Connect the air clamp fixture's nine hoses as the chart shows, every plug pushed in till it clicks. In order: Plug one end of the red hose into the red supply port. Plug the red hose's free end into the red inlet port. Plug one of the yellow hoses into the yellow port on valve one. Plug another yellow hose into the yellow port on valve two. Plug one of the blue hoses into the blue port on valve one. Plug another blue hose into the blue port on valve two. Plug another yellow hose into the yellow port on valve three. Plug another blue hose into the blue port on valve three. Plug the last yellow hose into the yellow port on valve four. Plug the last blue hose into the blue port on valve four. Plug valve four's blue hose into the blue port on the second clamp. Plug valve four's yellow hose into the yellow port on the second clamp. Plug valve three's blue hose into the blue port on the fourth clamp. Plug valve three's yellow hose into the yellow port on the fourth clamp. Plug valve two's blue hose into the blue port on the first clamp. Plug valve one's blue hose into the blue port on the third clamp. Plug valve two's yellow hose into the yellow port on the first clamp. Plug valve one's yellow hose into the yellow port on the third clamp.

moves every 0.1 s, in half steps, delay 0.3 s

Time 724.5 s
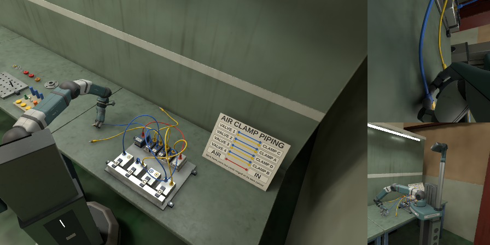C544 R377791525450585484530500405001t517534606i519558607m507543568e370692491

R512422493510500501500t501509496i501493497m500501497
R524428486522498501500t501509495m500501498
R533440481531498501500t502511494i498490495
R538448478534496499500t502509495i500492495
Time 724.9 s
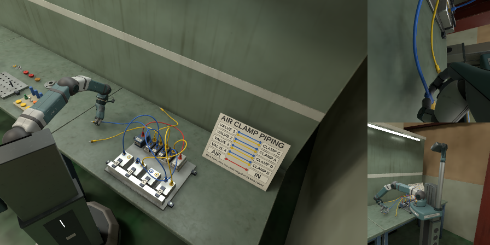C544 R378782525449585486530502405001t518535606i520557607m506544565e370683489

R539454480536496498500t502511494i501490495
R537456481535496496500t502514492i502488493
R537456481534494494500t502516491i503487492
R536456479534494492500t502515491
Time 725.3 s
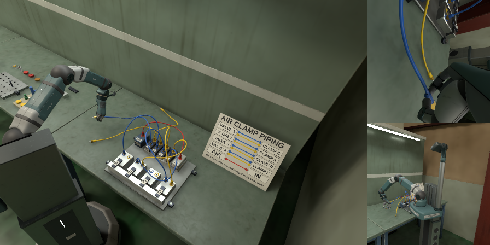C544 R385769521449586503532522408001t518535606i519557607m507545563e373661480

R536456479533494490500t503512493i498489493
R536456482532494488500t503508496i501493496m500501499
R536456482531494486500t502507496m500500499
R537456481530492485500
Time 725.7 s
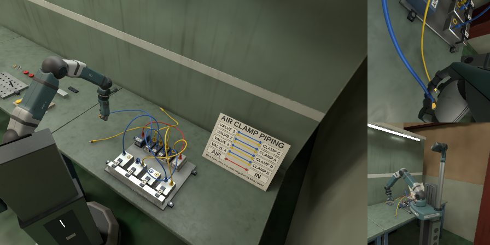C544 R394759517453585524537544418001t517535605i519557607m507545563e374643466

R537456481529492483500
R537456481528492481500
R539456480527492480500
R541458479528492477500
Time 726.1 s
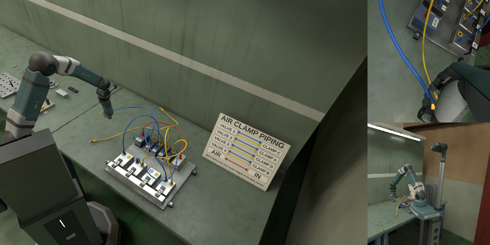C544 R403749514459581542546558433001t518535605i519557607m507545562e371632452

R539458480525492476500
R539458480524492474500
R541458479523494473500
R541458479521494472500t501509496m500500501
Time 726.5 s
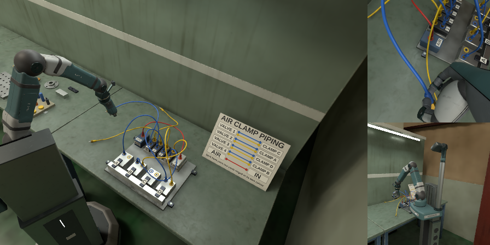C544 R410741511467577555558562447001t518535605i519557607m507545562e367624440

R541458479520494470500t501508496
R539458480517494469500t501509496
R539458480517494469500
R539458480516494468500t501508496
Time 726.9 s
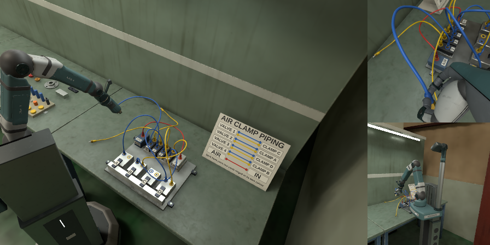C544 R420730506480571568575556464001t518535605i519557607m507545562e362619430

R539460480513496467500t502509496
R537460481513496467500
R538460482512498465500t501508496
R537462481510498466500t501509496
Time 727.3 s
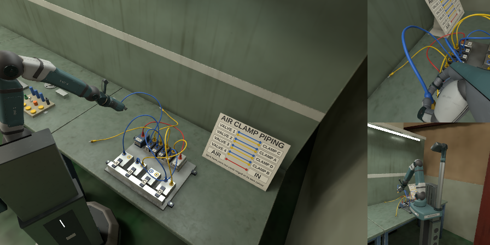C544 R429720503493565576588540474001t518535605i519557607m507545563e359617423

R537462481509498464500t501511494i502490494
R534464483509500467500t502513493i503488493
R530468485506500471500t502515491i503487492
R524476489503500477500t502517490i503485491
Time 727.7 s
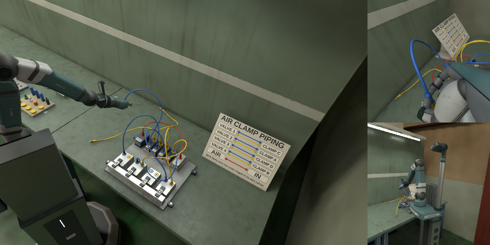C544 R438711499507558581596519479001t518535606i519557607m507545563e357617420

R517484493503500485500t501514492i502488493
R509492495502500492500t501509496i502492496m500501499
Rt501507496i499493496
Rt502507497
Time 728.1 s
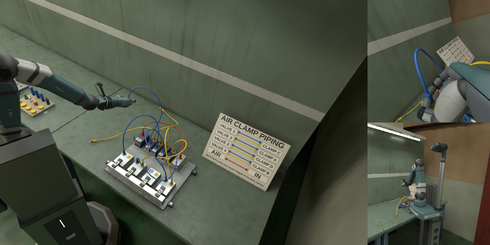C544 R444704496518552584598498480001t519535605i519557607m507545563e357617420

Rm500499500
hold
B498500500
B489500500
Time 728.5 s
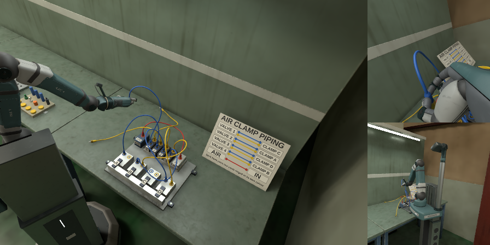C544 R445703495520550584598495480002t519535605i519557607m506546562e358617420

B476500500
B462500500
B451500500
B444500500
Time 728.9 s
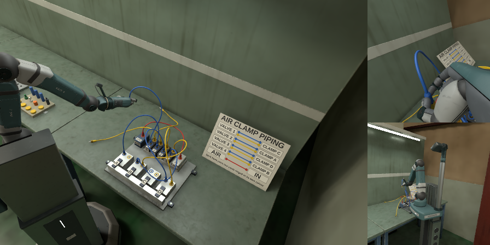C544 R446703495520551584598495480001t519535606i519557607m506545562e359617418

B441500500
B441500500
B446500500
B454500500
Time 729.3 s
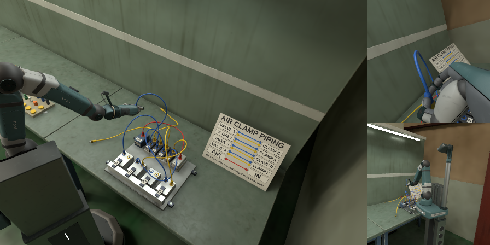C544 R458703478520550584598495480001t519535606i519557607m506545562e371617402

B465500500
B479500500
hold
hold
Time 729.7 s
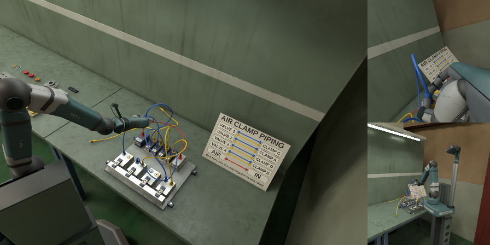C544 R473703459520550584598495480001t519535606i519557607m507545562e385617383

hold
hold
hold
R497514483500504500500
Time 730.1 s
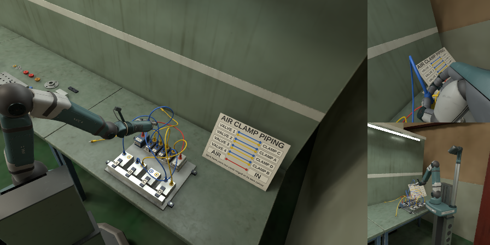C544 R475703455520550584598495480001t519535606i519557607m506545562e388617379

R497530463500506500500
R499548447500510500500
R502566443497510499500
R508584454494508501500
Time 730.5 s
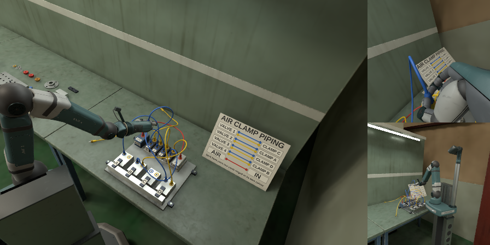C544 R475704453521550584598495479001t519535606i519557607m507545562e388617379

R514594464490506503500t501510495i502491495m500500501
R517598469490504503500t501512494i502489494
R515594475490504503500t502514492i503487492
R513592479492504502500t502516491i503486491
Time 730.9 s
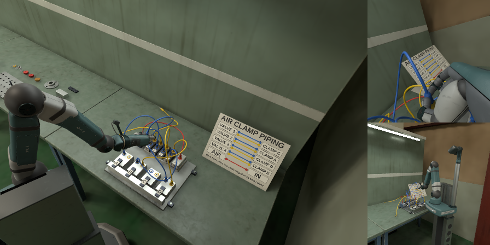C544 R476718443526552581596495473001t519535606i519557607m507545562e396619383

R511588482494502501500t502518489i504484489
R508584486494502501500t502519489i504483489
R506580490t501515492i503486492m500500499
R505574493498502501500t500513494i502487494m500501498
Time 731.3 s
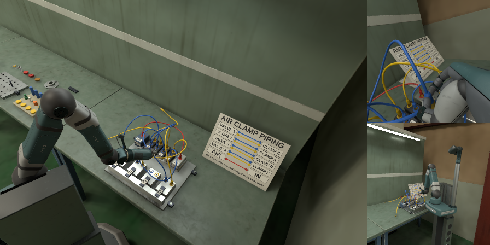C544 R479737438527558577595495470001t519535605i519557607m506545563e415628391

R503570494498500501500t500509496i502491496
R502558496498500501500t501512494i501489494m500501500
R501544497t503514493i500487492m500500501
R499524498t503516491i502484490m500499501
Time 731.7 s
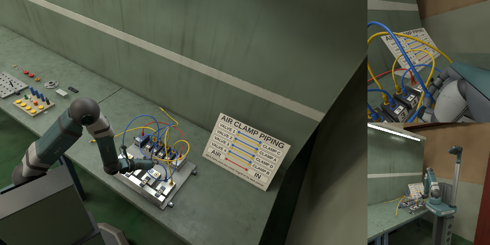C544 R480755435527561575595495470000t519535605i519557607m506545562e429642398

Rt503516492i503485491
R500500500t503514493i503487492
Rt502510496i502490495
hold
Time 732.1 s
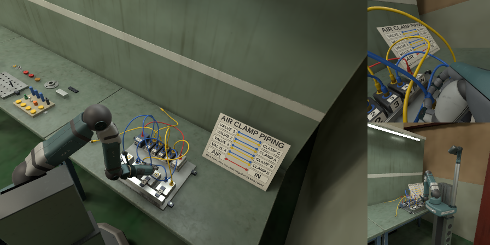C544 R480767435527561574595495469001t517535605i518557608m506546562e436651401

hold
hold
hold
hold
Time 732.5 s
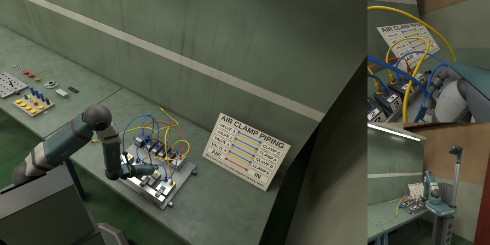C544 R480767435527561574595495469001t516535606i520557608m506545562e436651401

R500506500505504504500
R501512502509506508500
R501514502512508509500
R500514500511508507500
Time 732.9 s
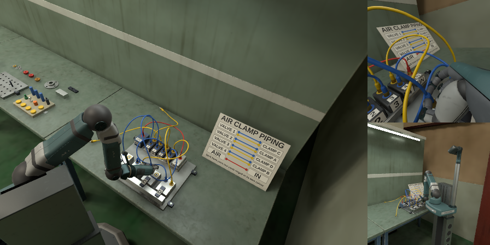C544 R480767435527561574595495469001t516535606i520557608m506545562e436651401

R500514500507504505500
R500512500504502502500
R502510499
R502510499
